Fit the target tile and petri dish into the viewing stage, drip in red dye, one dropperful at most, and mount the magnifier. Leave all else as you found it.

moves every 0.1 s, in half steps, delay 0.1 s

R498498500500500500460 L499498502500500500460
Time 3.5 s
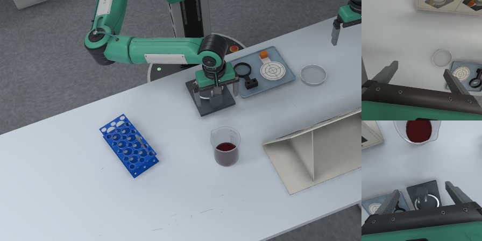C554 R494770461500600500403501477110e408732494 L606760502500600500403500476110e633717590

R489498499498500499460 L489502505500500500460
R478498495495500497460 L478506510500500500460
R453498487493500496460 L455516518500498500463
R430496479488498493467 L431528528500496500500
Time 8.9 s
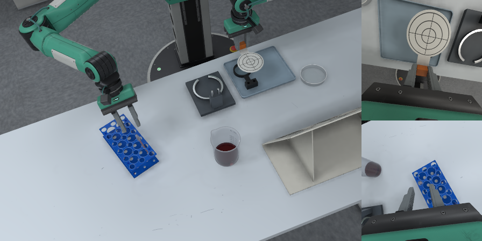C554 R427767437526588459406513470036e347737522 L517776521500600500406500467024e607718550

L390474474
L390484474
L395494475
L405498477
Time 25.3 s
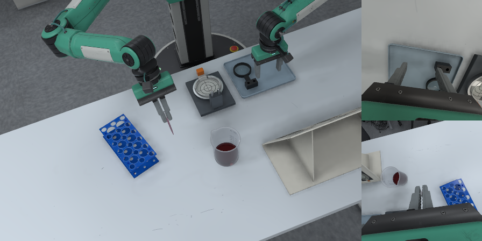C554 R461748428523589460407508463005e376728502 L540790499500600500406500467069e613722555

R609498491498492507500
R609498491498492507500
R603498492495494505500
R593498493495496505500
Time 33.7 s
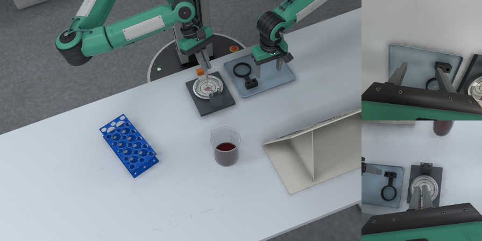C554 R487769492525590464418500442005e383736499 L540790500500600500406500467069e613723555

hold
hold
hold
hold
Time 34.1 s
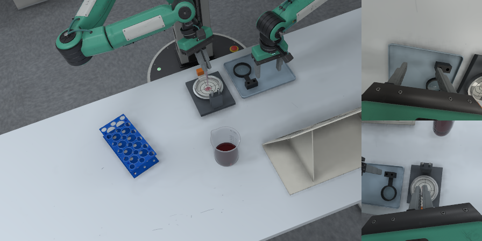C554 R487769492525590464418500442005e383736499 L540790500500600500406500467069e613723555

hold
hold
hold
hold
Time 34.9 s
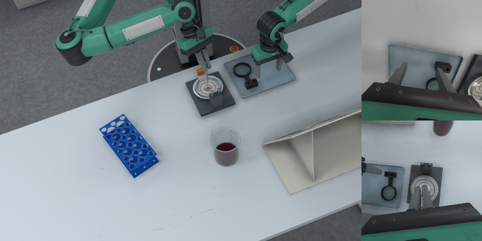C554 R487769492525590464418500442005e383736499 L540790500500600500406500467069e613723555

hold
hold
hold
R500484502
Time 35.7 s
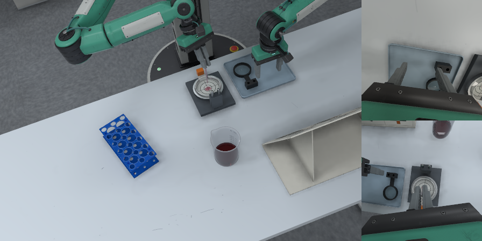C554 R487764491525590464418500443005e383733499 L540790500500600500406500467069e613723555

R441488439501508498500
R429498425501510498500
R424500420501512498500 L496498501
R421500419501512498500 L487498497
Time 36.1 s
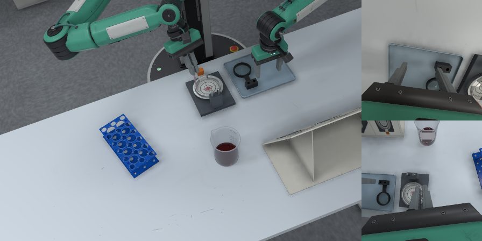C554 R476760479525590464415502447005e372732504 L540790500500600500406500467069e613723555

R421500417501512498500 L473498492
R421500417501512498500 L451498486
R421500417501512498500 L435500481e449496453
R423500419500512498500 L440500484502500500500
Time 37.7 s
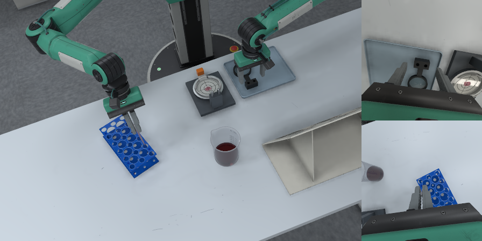C554 R433763430521590461406509468005e355735514 L526790495500600500406500467069e602722545

hold
R502498501 L502498501
R505498503
hold
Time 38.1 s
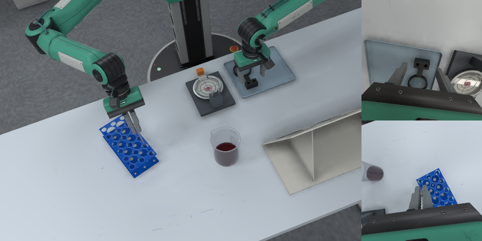C554 R433763430521590461406509468005e355735514 L526790495500600500406500467069e602722545

hold
hold
R500506502
R500518502
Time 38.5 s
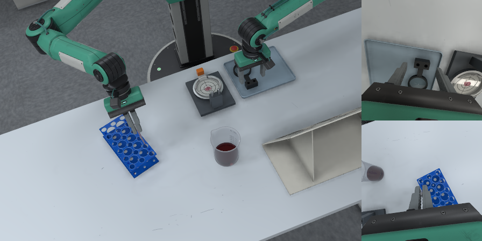C554 R433763430521590461406509468005e356735514 L526790495500600500406500467069e602722545

R501538504
R501548504
R501550504
R500544502
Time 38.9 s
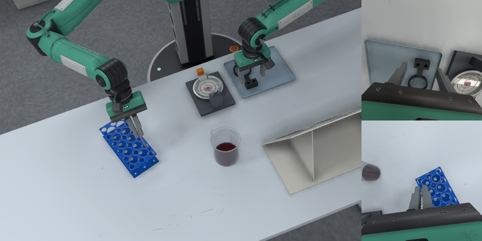C554 R433770430521590462405509468005e355737515 L526790495500600500406500467069e602722545

R500534502
R501522504
R501508504
hold
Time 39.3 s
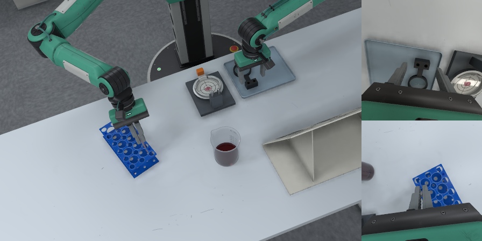C554 R433778430521590461406509468005e354740516 L526790495500600500406500467069e602722545

L502500501
hold
R500498502500500500500
hold
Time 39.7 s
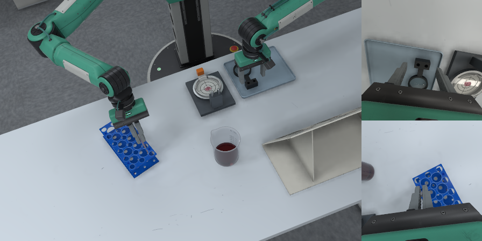C554 R433778430521590461406509468005e354740516 L526790495500600500406500467069e602722545

hold
hold
R500498502500500500525 L500506502
L500518502
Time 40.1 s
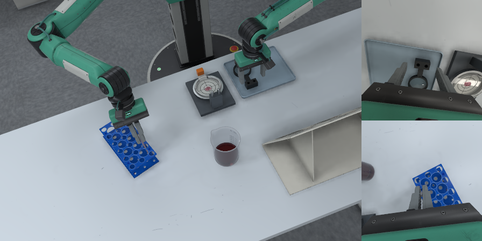C554 R433778430521590461406509468005e354740516 L526790495500600500406500467069e602722545

R501492504 L499530502
R500482506502500501500 L499536502
R498458509 L500534502
R497438511 L502524501500500500460
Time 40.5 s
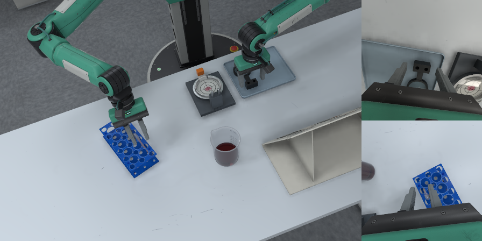C554 R433777431521590462406509468030e354740516 L526795495500600500406500467069e602725544

R495428514 L503512503500500500460
R493432514500502500500 L501502504498500500460
R497446511 L500498502498500500460
R500466508
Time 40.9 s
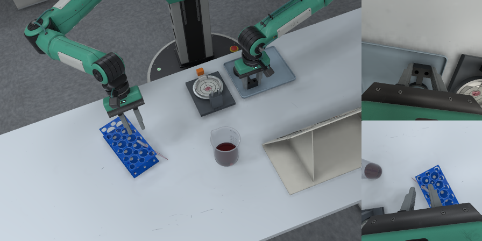C554 R432764433521590462405509469030e354735516 L526799495500600500406500467041e602727544

R501484504
hold
hold
hold
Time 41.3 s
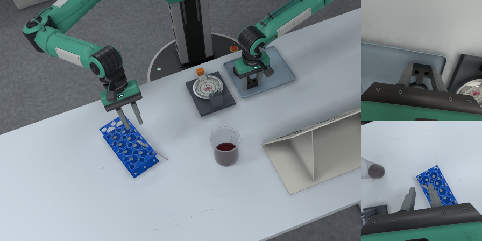C554 R431760434521590462405509469030e354734516 L526799495500600500406500467041e602727544

L500486502
L500468502
L502438501e498466500
L500414502
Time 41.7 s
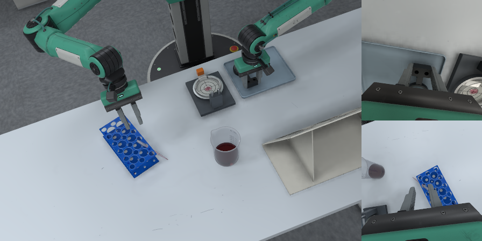C554 R431760434521590462405509469030e354734516 L526796494500600500406500467041e602725544

L491398496
L479402491
L456422474
L431450458e429474456
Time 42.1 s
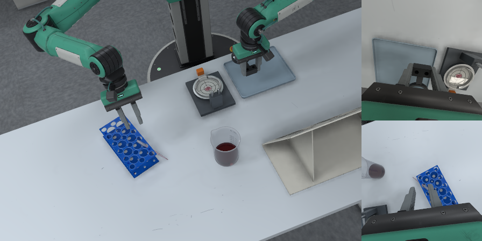C554 R431759434521590462405509469030e353733516 L524777493500600499406500467041e601716544

R500498502 L412478448e407486445
L407494445e402496447
L412498446
L422500452
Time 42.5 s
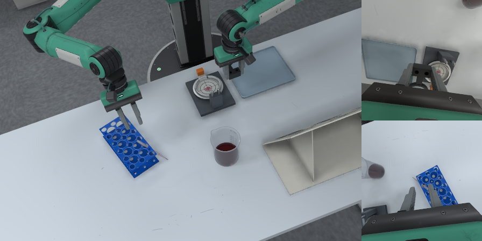C554 R431760434521590462405509469030e354734516 L508771483500600501406500467041e584712534

L442500465
L463500478
L485500489
hold
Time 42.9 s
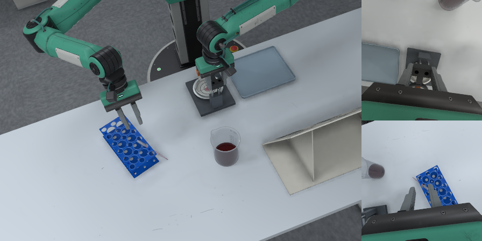C554 R431760434521590462405509469030e354734516 L495771474500600500406500467041e570713528

L500498502
hold
hold
hold
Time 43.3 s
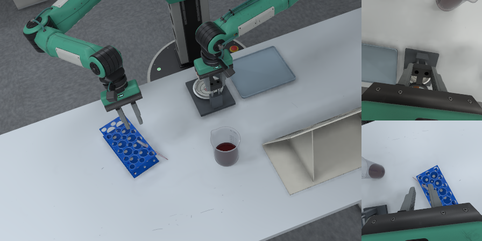C554 R431759434521590462405509469030e354734516 L494771474500600500406500467041e569714528

L501508504
L499518504502500500500
L499526502
L500524502
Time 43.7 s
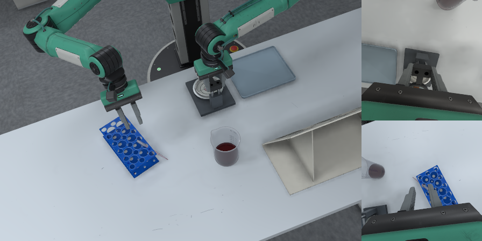C554 R431759434521590462405509469030e354734516 L494773474500600500406500467041e569715528

L503524503
L503524503
L500522502e498510499
L500516502
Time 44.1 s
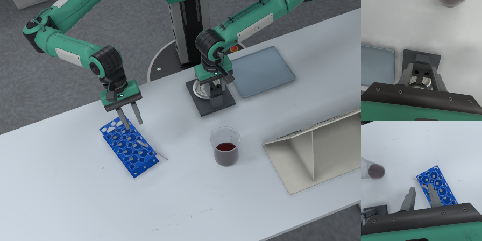C554 R431760434521590462405509469030e354734516 L494779474500600501406501467041e569718527

L500508502
hold
hold
L500500502500500500525
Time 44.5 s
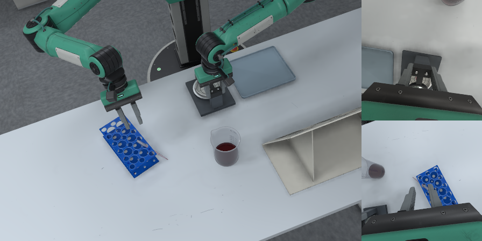C554 R431759434521590462405509469030e354734516 L494781474500600501406500467041e569718527

hold
hold
L503498503
L503492503
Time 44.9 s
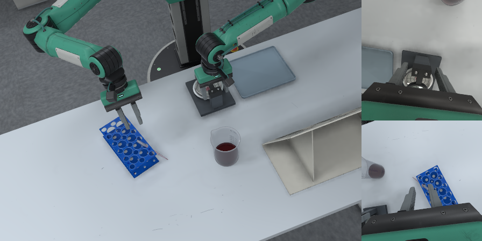C554 R431760434521590462405509469030e354734516 L494781474500600501406501467066e568719527

L502482501
L500464502
L500442502
L500424502
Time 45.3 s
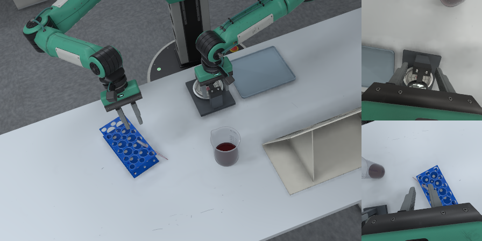C554 R431760434521590462405509469030e354734516 L494778474500600501406501467066e569717527

L502420501e493462504
L500432502e493462506
L500454502
L500474502
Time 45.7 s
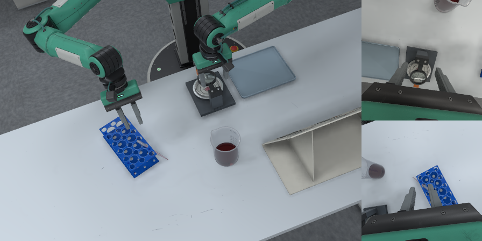C554 R431759434521590462405509469030e354734516 L494763474500600501406500467066e568709528

hold
hold
hold
R501498504501504498494
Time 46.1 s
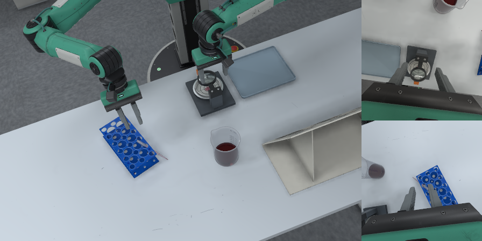C554 R431760434521590462405509469030e354734516 L494760474500600501406500467066e568708529

R501500504503510495500
R499504504508518492500
R499508504512526489500
R497510505513530486500
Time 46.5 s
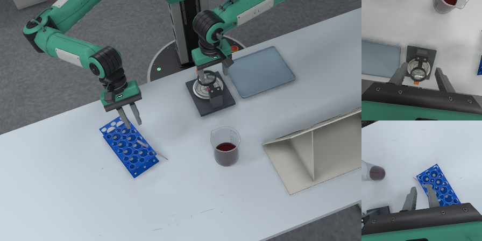C554 R431760434521591463404513476024e354734516 L494760474500600501406500467066e568708529

R497510503513532486500
R497510505515534486500
R499510504515534486500
R499510504515534486500
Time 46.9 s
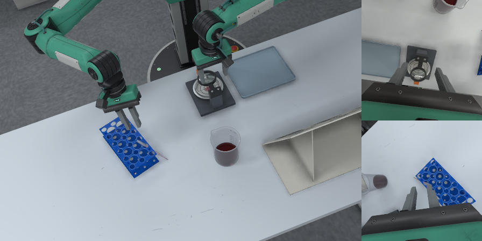C554 R430763434522592468403524500024e354735516 L494760474500600501406500467066e568708529

R497508505515534486500
R497508505515534486500
R497510505515534486500
R499510504515534486500
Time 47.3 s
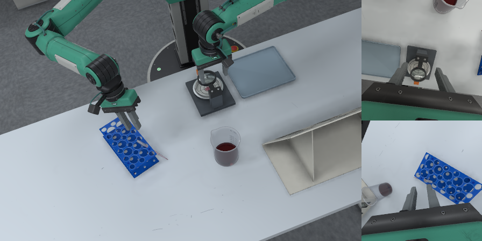C554 R430765435524593473409532527024e354737516 L494760474500600501406500467066e568708529

R499508504515534486500
R499508504515534486500
R499510504513534484500
R499510504513532484500
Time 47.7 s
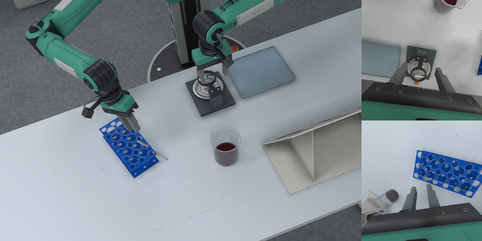C554 R429767435528593477422536552024e354738516 L494760474500600501406500467066e568708529

R499508504515532486500
R499508504515534486500e500502500
R501510504515534486500
R499508504515534486500
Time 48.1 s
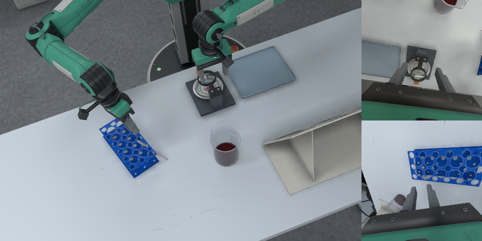C554 R429770436532593480441536572024e353740517 L494760474500600501406500467066e568708529

R499508504515534486500
R499508502513534486500
R499508502513532484500
R499508504514532484500
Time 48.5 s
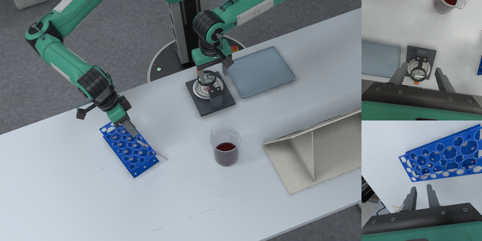C554 R428772436537591481465532588024e352741518 L494760474500600501406500467066e568708529

R499508504515534486500
R499508502515534486500
R500508502515534486500
R499508502515534486500
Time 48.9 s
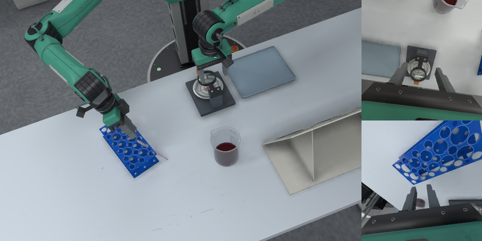C554 R428774436542589482490524596024e350743520 L494760474500600501406500467066e568708529

R499508502513534486500
R499508502513534486500
R499508502515534486500
R499508502515532486500
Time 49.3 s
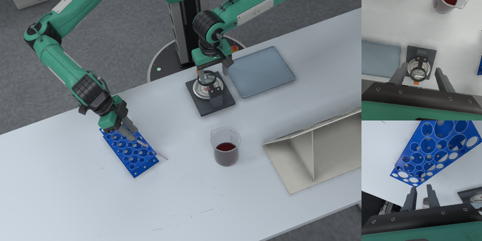C554 R427777436546587481516513598024e349744522 L494760474500600501406500467066e568708529

R499506502513528486500
R500504502508522490500
R500502502505514495500
hold
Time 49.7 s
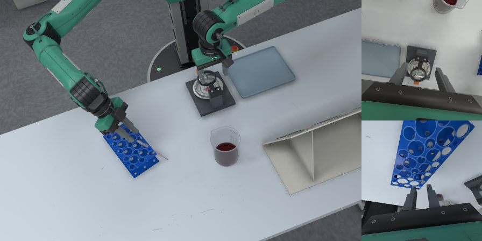C554 R427779436550584479536502593024e347745524 L494760474500600501406500467066e568708529

R500498502500502500500
hold
hold
R509506502500500500500
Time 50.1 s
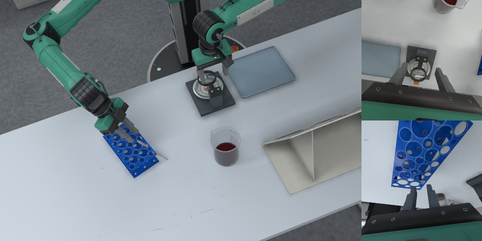C554 R427779436550584478539500592024e347746524 L494760474500600501406500467066e568708529

R515518500
R522530496500502500500
R523534494
R521530495
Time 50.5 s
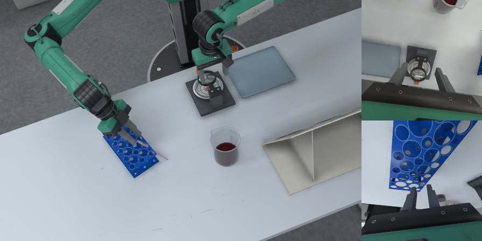C554 R429782435550584478540500592024e348747523 L494760474500600501406500467066e568708529

R514520497
R508508500
hold
hold
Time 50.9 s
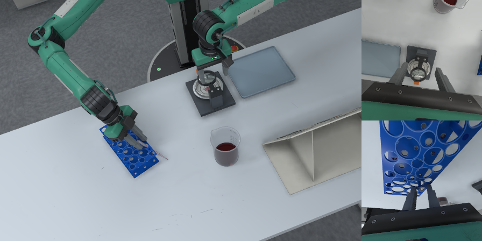C554 R432787434550584478540500592024e350749522 L494760474500600501406500467066e568708529

R500500502502500500476
hold
R502498501500500500500
hold
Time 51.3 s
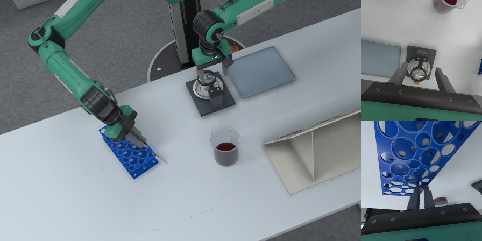C554 R432787434550584479540499592006e350749522 L494760474500600501406500467066e568708529

hold
hold
R495492503500498500500e500492498
R488488503500496502500
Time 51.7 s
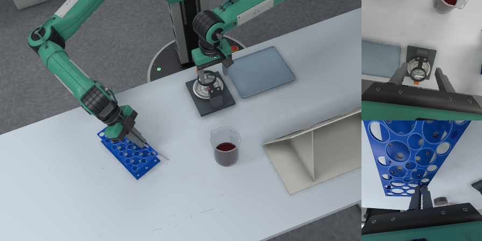C554 R432787434550584478540500592005e350749522 L494760474500600501406500467066e568708529

R484482502502494508500
R486482503505492513500
R488480503507490519500
R491478504507490521500
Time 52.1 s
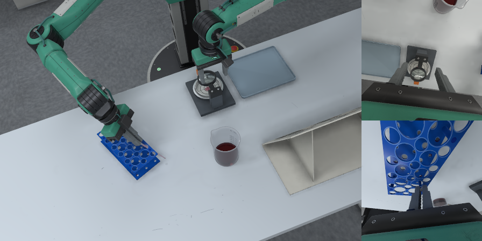C554 R429785434547586482536500593005e350747521 L494760474500600501406501467066e568708529

R492478502508490523500
R496480501508490525500
R500482500508490525500
R500482500506490523500
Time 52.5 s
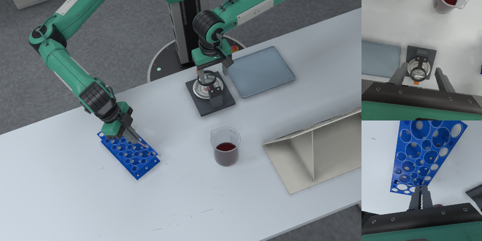C554 R427781434534594490529500596005e355743516 L494760474500600501406501467066e568708529

R502482500506492523500
R504484501506494525500
R508484500506494525500
R508484500506494525500
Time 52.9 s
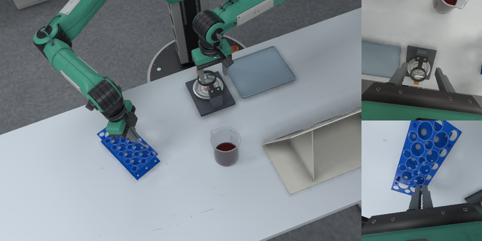C554 R428778434518598496523500597005e362739510 L494760474500600501406501467066e568708529

R510486499505494526500
R510488499505494526500
R510490499505494526500
R512488499505494526500
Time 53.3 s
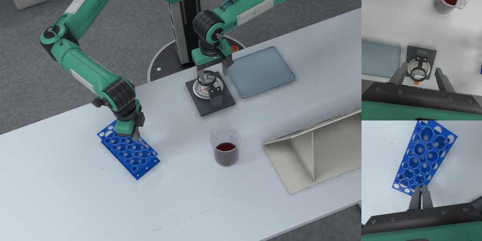C554 R429776433500600500519500598005e370735505 L494760474500600501406501467066e568708529

R512490499505494526500
R515490500505496526500e550472477
R515492500505496526500e550464479 Le498504499
R515492500503496526500e554460478
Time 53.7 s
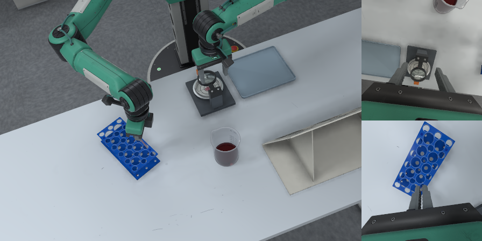C554 R432775433482598503515500599005e380730500 L494760474500600501406501467066e568708529

R515494500503496526500e557464479
R515494500502496524500e554464484
R513494501503498520500e548478488
R509494502502498514500e537484491
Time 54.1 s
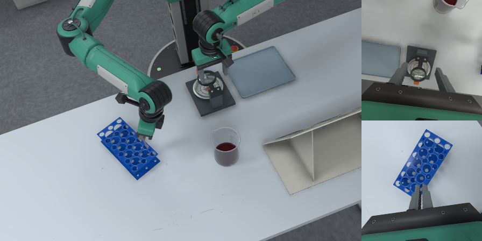C554 R434774432464593504513500599005e389722497 L494760474500600501406501467066e568707529

hold
L501498504
R500496502
hold
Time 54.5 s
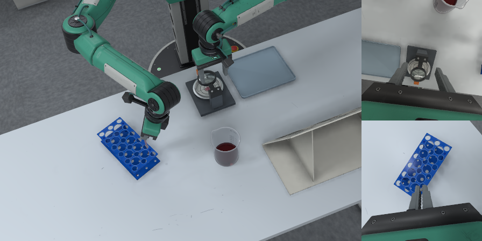C554 R435774432458591505512500599005e393720496 L494760474500600501406500467066e568707529

R502498501
R499502502
R497508503e506496499
R497512503e508492498
